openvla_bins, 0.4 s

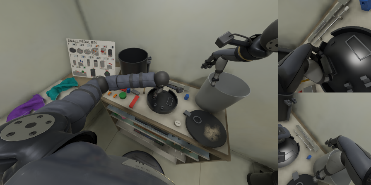R 304 -81 406, 0 63 78, 12 -77 63, 96, tips 15 -12 123, 21 106 124, 4 106 125, -13 107 122, -28 104 102. L 118 7 641, -22 65 73, -43 61 -67, 36, tips 16 -12 124, 15 -81 125, 6 -45 62, -10 -43 56, -22 -42 51. Base. Camera 546, 0 -63 -77

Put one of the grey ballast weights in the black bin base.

128 128 128 128 128 128 255 128 128 128 128 128 128 128 128 128 128 128 128 128 128 128 126 130 131 132 153 110 56 128 128 128 128 128 128 128 128 128 128 128 128 128 128 128 128 128 128
